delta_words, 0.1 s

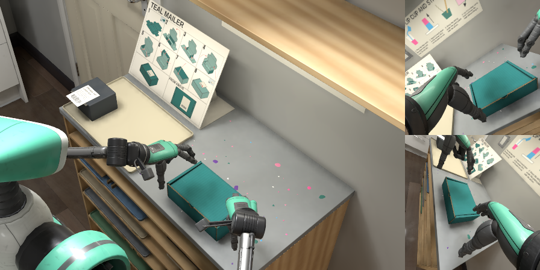R 86 1134 818, -1 99 14, -5 -14 99, 96, tips 15 -13 123, 21 106 124, 4 107 125, -13 107 122, -27 102 104. L -65 1115 985, 30 95 9, -74 30 -60, 96, tips 15 12 123, 23 -104 125, 7 -106 125, -10 -40 66, -21 -39 60. Base. Camera 2083, 0 70 71, 100 -1 0

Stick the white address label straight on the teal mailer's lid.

R right 0 close 1t500500500i500500500m501500500r500500500l499503498 L right 0i500499500m500500500r500500500l500500500 B500500560
